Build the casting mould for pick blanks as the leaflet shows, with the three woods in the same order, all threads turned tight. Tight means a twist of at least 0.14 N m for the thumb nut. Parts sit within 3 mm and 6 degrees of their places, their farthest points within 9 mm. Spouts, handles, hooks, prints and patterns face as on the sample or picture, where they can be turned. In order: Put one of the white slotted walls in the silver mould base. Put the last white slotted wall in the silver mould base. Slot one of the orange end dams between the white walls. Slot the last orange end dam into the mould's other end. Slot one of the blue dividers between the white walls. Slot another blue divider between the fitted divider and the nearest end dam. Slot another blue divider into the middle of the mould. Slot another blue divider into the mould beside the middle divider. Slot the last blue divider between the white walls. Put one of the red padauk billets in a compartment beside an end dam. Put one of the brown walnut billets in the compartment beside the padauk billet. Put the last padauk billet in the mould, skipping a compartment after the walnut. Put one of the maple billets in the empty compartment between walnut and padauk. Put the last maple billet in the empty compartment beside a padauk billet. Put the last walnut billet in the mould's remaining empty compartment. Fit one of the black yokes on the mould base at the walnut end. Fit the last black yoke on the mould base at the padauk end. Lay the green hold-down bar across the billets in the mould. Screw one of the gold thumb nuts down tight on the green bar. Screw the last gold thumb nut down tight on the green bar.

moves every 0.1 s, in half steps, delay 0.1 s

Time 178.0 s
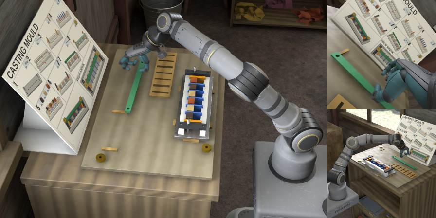C544 R473760568497600498401497514016t513519591i514560591m505537562e554721511

hold
R500504500
hold
hold
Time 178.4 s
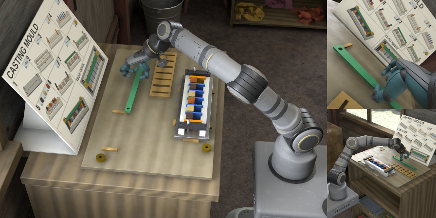C544 R473766568497600498401497514016t513519591i514560591m505537562e553722510

hold
R500500500
R500508500
R500522500
R499536498
R499542498498500501500
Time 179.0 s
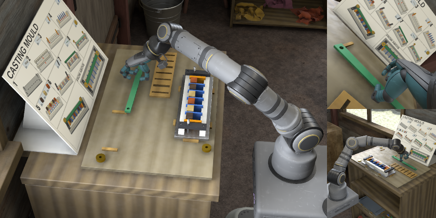C544 R473768568497600498401497514016t513519591i514560591m505537562e553722510

R500534500
hold
R500506500
hold
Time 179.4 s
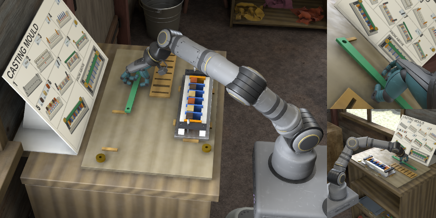C544 R473774568496600498401496514016t513519591i514560591m505537562e553723509

hold
hold
Rt501505499i500495500
hold
R500502503t501504500i501495500
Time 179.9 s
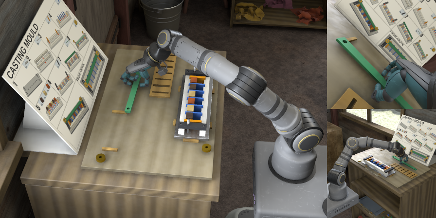C544 R473774568496600498401497514013t514521591i514558591m505537562e553723509

Ri501495500
Rt500501500i500495500
R500500500t500502500i500495500
Rt500499499i500499499
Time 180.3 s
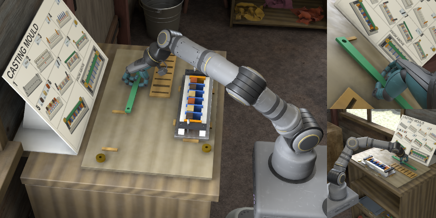C544 R473774568496600498401497514008t514524591i515553592m505537562e552723509

Rt500502498i500497498m500500498
Rt501506497i501495497m500500497
Ri501494497
Rt501507498i501493497m500500497
Ri501492497
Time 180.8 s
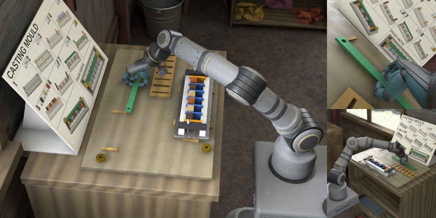C544 R473774568496600498401497514007t515525590i515552591m505537560e552723509

Rm500500497
hold
Rt500507497m500500497
hold
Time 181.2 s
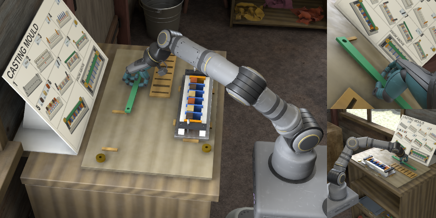C544 R473774568496600498401496514006t515525590i515551592m506537557e552723509

hold
Rm500501498
R500498500
R500494500
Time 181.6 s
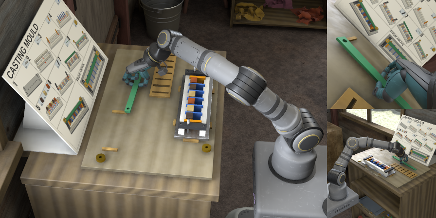C544 R473774568496600498401496514006t515525590i515551592m506537554e553723509

R500480500
R500460500
R509436496
R524410489
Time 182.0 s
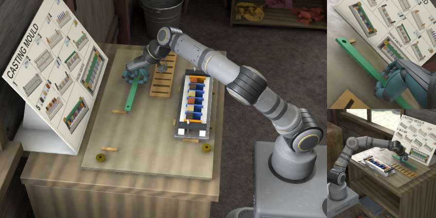C544 R473770568496600498401497514007t515525590i515551592m506538553e553722509

R546404475502500499500
R571418462
R590446450502498499500
R601472445
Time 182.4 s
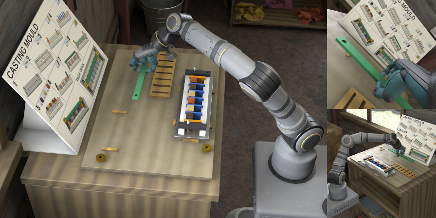C544 R482754563496600499401496514007t514525590i515551592m506538553e561716506

R604492442500496500500e609462446
R608502441500496497500e588486427
R610504440e564510405
R609500439e552528396
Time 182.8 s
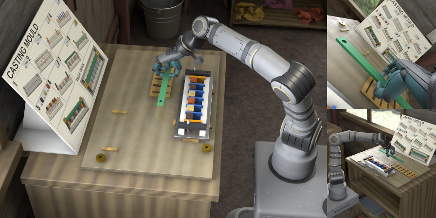C544 R501753552496600500401496512007t514525590i515551592m506538553e579709496

R596502445502498499500e543534408
R570512460e531530434
R540518477e518520461
R517516490499498498500e507508482
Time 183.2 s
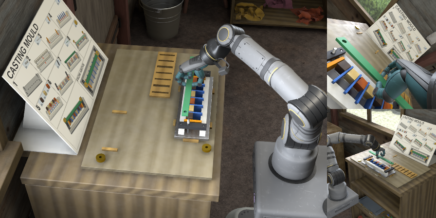C544 R517754544496600501401496511006t514525590i515551592m506538553e587714480

hold
hold
Rt501506498i502492495
R500498503
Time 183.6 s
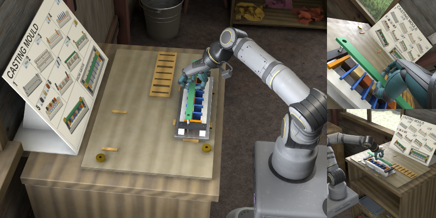C544 R518755543497600500401497511007t514525590i515551592m506538553e588715478

hold
hold
hold
hold
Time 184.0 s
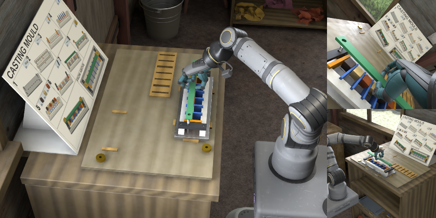C544 R518755543497600500401497511007t515525590i516551592m506538553e588715478

R498506501501500504500
R498514501499500508500
R500518503499500508500
R500516503499500506500
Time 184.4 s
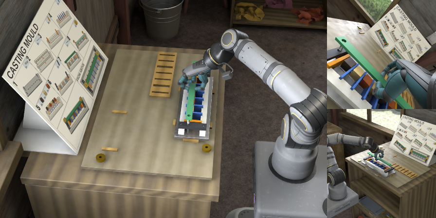C544 R518757543494600500401494511007t515525590i516551592m506538553e589715478

R500514503
R498512501500500503500
hold
hold
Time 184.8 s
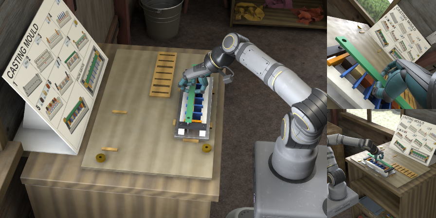C544 R518759543491600500401491511007t515525590i516551592m506538553e590715478

hold
R498506501502500499500
R498514501503500498500
R498520501
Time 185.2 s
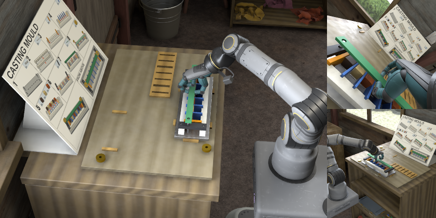C544 R518760543491600500401491511007t515525590i516551592m506538553e590715478

R500520500
R501514502
hold
hold
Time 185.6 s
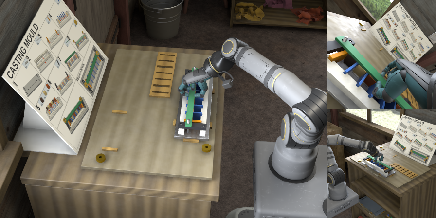C544 R518763543492600501401492511007t515525590i516551591m506538553e590715477

hold
R498500501t500505499i501493496
Rt500502500i500497499
Rt500499500i500501500
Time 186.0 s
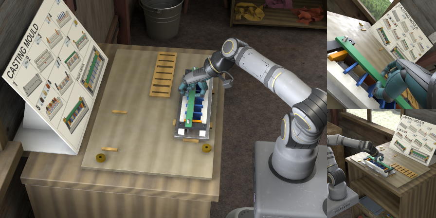C544 R518763543492600501401492511007t515525590i516551591m506538553e590715478

R498498501t500499500
R498486501t500498500i500502500e494506495
R498472501t500497500
R498462501t499495500i499505500
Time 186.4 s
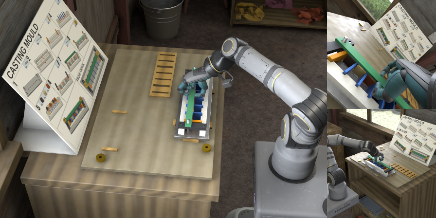C544 R518762543492600501401492511010t515523590i515553592m506538553e590715477

R498464501t499497500i499505500m500499504
R498476501m500500505
R500488503m500500505
Rm500500505
